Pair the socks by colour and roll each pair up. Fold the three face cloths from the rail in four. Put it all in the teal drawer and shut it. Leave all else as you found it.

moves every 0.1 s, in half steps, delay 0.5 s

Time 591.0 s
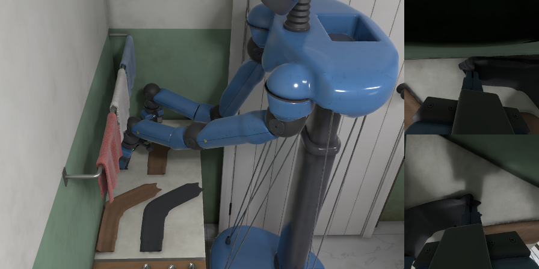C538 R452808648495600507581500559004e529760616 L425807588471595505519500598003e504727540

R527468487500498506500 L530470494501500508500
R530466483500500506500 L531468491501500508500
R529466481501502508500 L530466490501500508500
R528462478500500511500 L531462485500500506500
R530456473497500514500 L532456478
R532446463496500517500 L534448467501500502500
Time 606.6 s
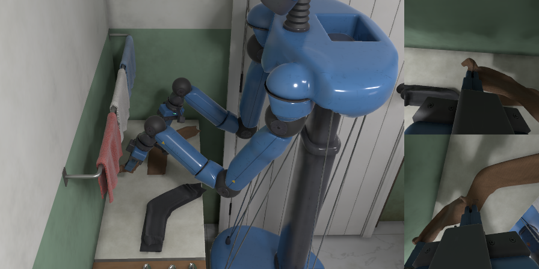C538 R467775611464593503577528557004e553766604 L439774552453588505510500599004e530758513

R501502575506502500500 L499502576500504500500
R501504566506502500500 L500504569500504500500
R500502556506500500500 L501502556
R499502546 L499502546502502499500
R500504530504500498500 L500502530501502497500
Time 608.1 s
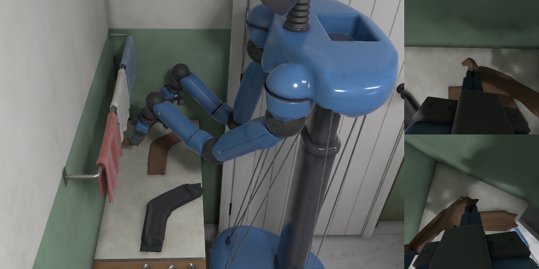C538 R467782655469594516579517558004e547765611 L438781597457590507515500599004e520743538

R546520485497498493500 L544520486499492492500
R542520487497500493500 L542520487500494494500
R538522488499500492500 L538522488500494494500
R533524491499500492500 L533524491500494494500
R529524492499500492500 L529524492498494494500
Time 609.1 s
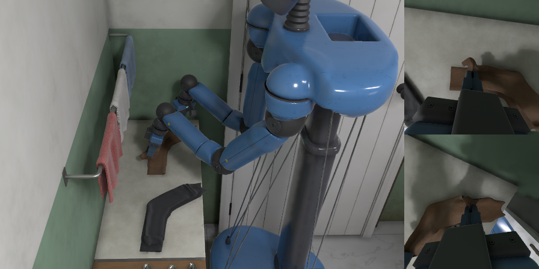C538 R484795649482597513581508559004e559766605 L455794592469595502506500600004e528750533

R519522494500500494500 L519522494500496496500
R516518496500500496500 L516520496499496498500
R514514497500500496500 L513516495499496498500
R508508499 L507508497
hold
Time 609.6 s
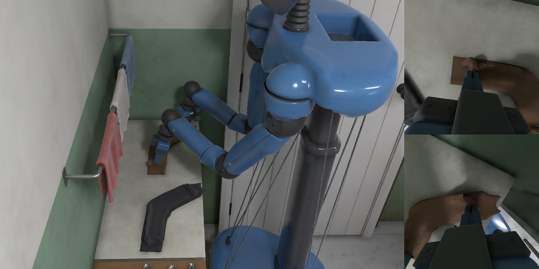C538 R491802647488599512581503559004e564766602 L462802589472596500501500600004e532753531

hold
hold
R500500500 L501500497
R502502499500500500510 L500502496500500500510
R503502501500500500505 L500502494500500500505
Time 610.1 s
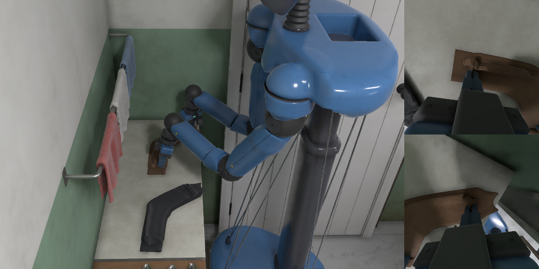C538 R494806646492599512581500559004e567766600 L465806588474597499498500600004e534754529

R506500504500500500511 L501500491500500500512
R506500504 L501500491
R506500504500500500515 L501500491500500500513
R506500504 L499500492
R507498506500500500508 L500500494500500500523
R509498505 L501500493
R508500503500500500507 L501500491500500500507
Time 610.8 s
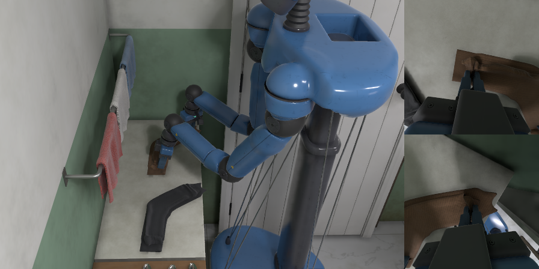C538 R495806647492599511581500559008e567766600 L466806587474597499498500600011e534755528

R506500504 L501500491
R506500504500500500508 L501498493500500500508
R507500506 L501498493
R507500506 L500500494
L500500496
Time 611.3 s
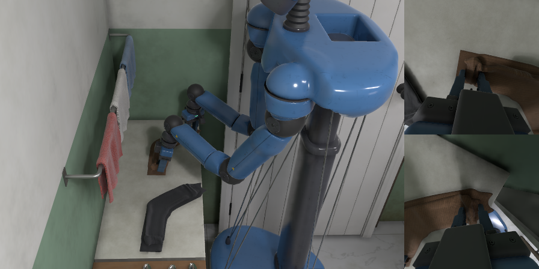C538 R497806648492599511581500559037e567766599 L466806585474597500498500600037e535756527

hold
hold
hold
hold
hold
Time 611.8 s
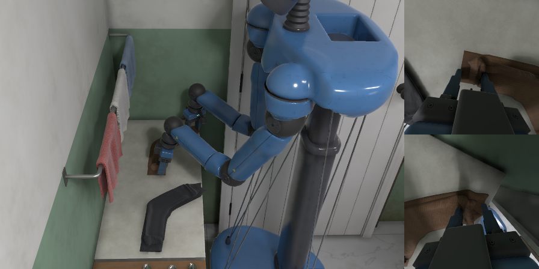C538 R499806649491599511581500559046e568766599 L466806583474597500498500600046e535757526

R499490498500498500500 L498484496
R497478497 L499468492
R495472498500496500500 L502464488
R493470499500496500500 L500470485
R490474498500494500500 L500480478
R490480496500494500500 L501490471
R487488490499492498500 L502496462499500498500
R484492483499488498500 L501496454499500498503
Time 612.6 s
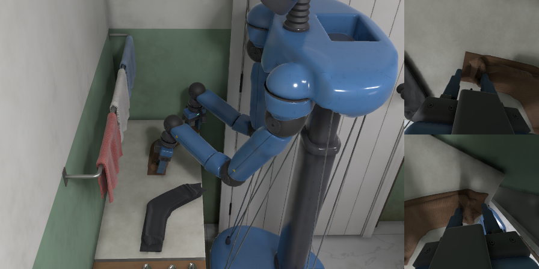C538 R498804649491599511580500560046e567766599 L466803582474597500498500600046e535757525

R478496472500484500500 L499496444501500497500
R473496461497482499503 L499496435500500496500
R469496450497478499500 L500496426500500494500
R466496443497474499504 L500496422500500494500
R464498435497472497500 L500498416498500494500
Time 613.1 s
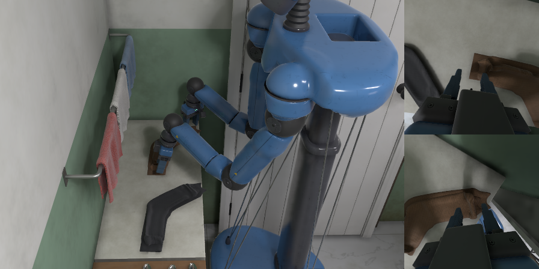C538 R496798648491599510577500564046e565766601 L466798575475597500498500600046e537758521

R460496430497472497500 L499498414500500494503
R459496426498470496500 L499498409500500494500
R459498422498468494503 L499498408500500494500
R458498420496468495500 L499498408500500494500
R459498422497468497500 L499498408500500494500
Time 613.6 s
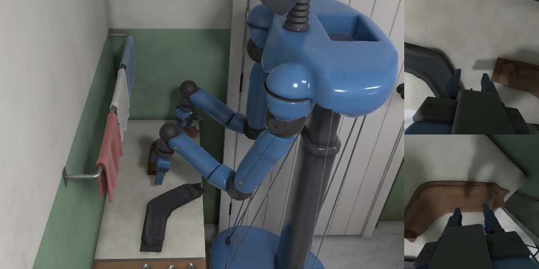C538 R488797637491599508563500578050e563766603 L466797557479598500498500600049e540762512

R462498423497470497500 L499498408499500492500
R463498427498472496500 L499498409499498492503
R467498429498474496500 L499500414499498492500
R471498434498476496500 L498500416500500494500
R474498443498480496500 L498498421498500494500
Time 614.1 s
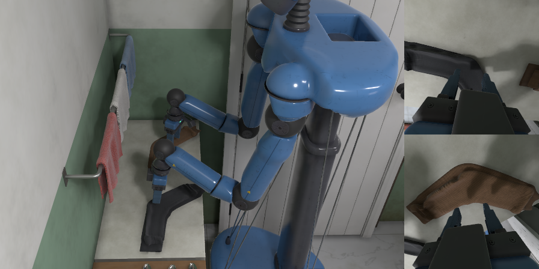C538 R477797616494600503538499592053e555766604 L465796532485599500498499600052e544764504

R478500451498484496500 L498498427498500494500
R482502457498486496500 L500502431499500492500
R487504462499488498500 L498508432499500492500
R489506468499490498500 L496508439500500494500
R492506475499492498500 L499508451500500494500
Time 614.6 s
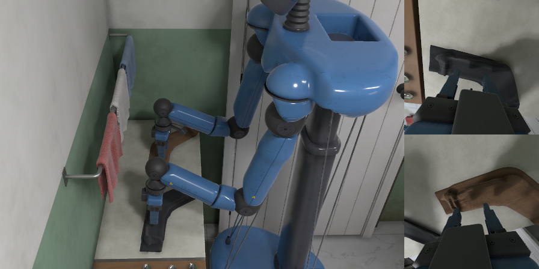C538 R467796596497600501513499599053e544765602 L465796508492600501498499600055e544764498

R497502486 L500504474
L501502493
hold
hold
R500500500
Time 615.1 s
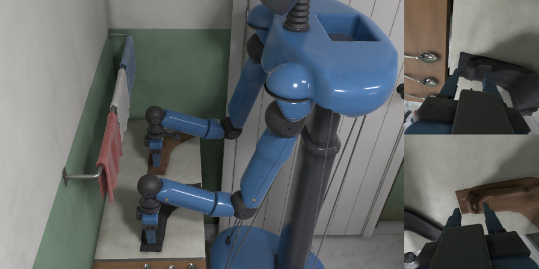C538 R462797584500600500500500600053e537763599 L464797489499600500498500600055e541763494

hold
R500504500500500500504
R501512502
R501520502503500501507 L500498500
R501524502504500500500
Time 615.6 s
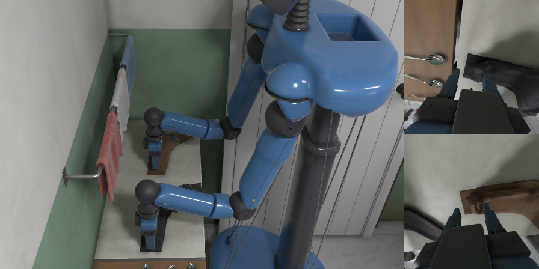C538 R462798583500600500498500600053e537763598 L464798485500600500498500600055e540763493

R501526502504500500509
R502526504
R503524503503500501500 L500500500
R503520501
R502514504502500499496
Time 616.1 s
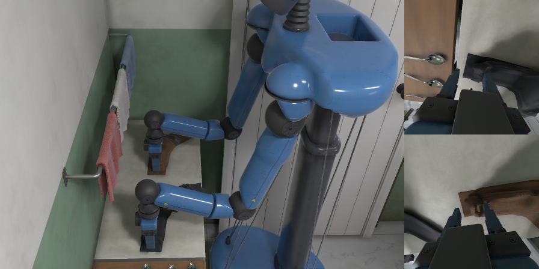C538 R462801583500600501498499600059e537763598 L464798485500600500498500600055e540763493

R500506506500500500500
R499500509
R500500511
R500502511497500499496
R499500509
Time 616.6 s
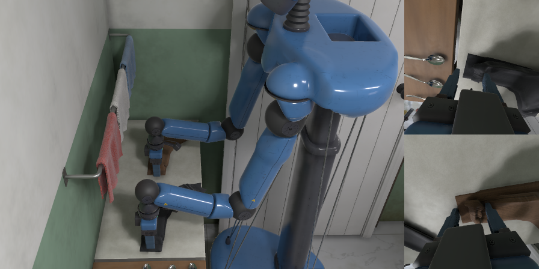C538 R462807583500600504498496600062e539764598 L464798485500600500498500600055e540763493

R499500509497500499496
R500500511
R502500510498500501496
R501500508498500501500
R499500509498500501496
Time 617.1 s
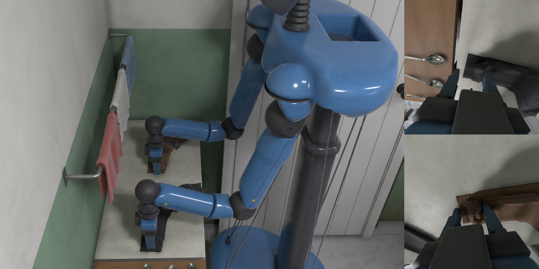C538 R462808586500600503498497600054e539764599 L464798485500600500498500600055e540763493

R500500511
R500500511497500499496
R499500509
R499500507498500501496
hold
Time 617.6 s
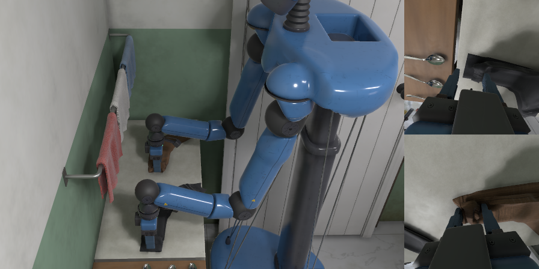C538 R462807588500600502498498600042e540764600 L464798485500600500498500600055e540763493

R500502500500500500496
hold
R500500500500500500496
hold
R502502499500500500496
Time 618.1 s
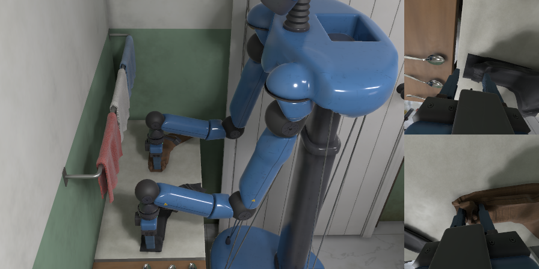C538 R462807591500600500498500600034e540764601 L464798485500600500498500600055e540763493

hold
R500500500500500500496
hold
R500502500499500498496
hold
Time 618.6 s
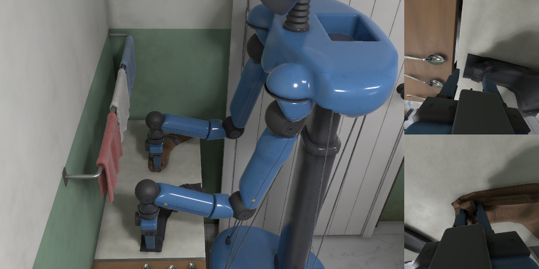C538 R462807591500600500498500600022e540764601 L464798485500600500498500600055e540763493

R500500500498500501496
hold
R499502498500500500497
hold
R500500500500500500497
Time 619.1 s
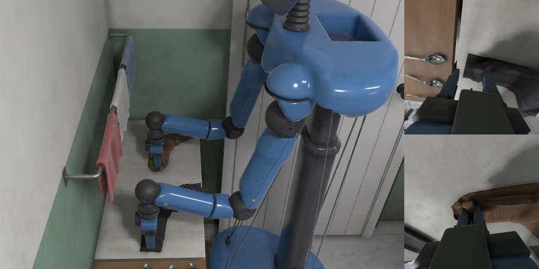C538 R462807591500600500498500600014e540764601 L464798485500600500498500600055e540763493

hold
R500502500
hold
hold
hold
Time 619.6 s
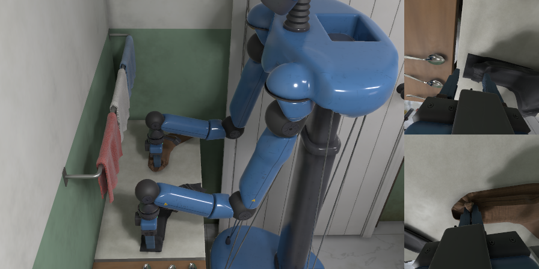C538 R462807591500600500498500600007e540764601 L464798485500600500498500600055e540763493

hold
R501494502491500499500
R502486504483500501500
R500482506477500501500
R499480507474500500500
R499480507471500499500
R499482509470500500500
R500486511470500500500
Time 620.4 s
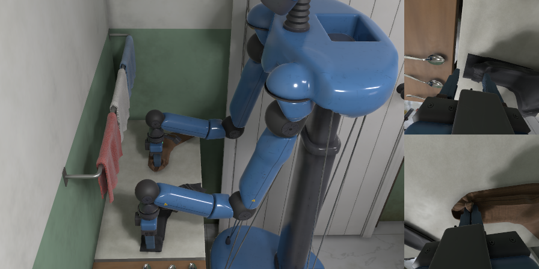C538 R462806591500600495498505600007e540764601 L464798485500600500498500600055e540763493

R501490513469500498500
R500492515467500499500
R499494520467500499500
R499496520468500500500
R501498517468500500500
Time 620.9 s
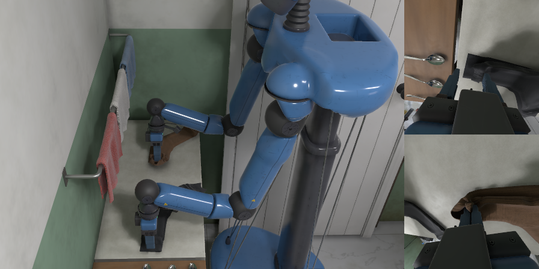C538 R462801593500595470498530595007e540764605 L464798485500600500498500600055e540763493

R501500517470500500500
R501502517471500499500
R500506515474500500500
R499510513474500500500
R499508513478500498500
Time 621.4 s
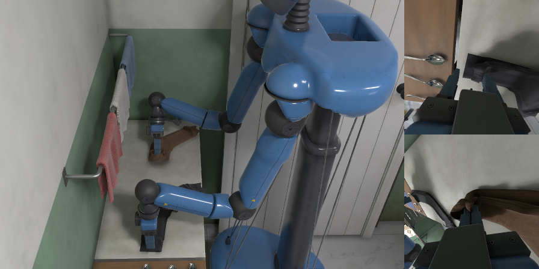C538 R462800598501582442498558582007e538763610 L464798485500600500498500600055e540763493

R500506511482500499500
hold
hold
R502500499500500500500
hold
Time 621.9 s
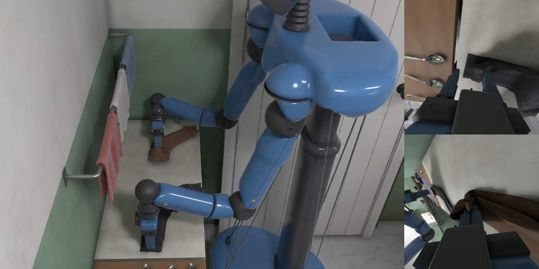C538 R462801602502564423499577564007e535762615 L464798485500600500498500600055e540763493

hold
hold
hold
hold
hold
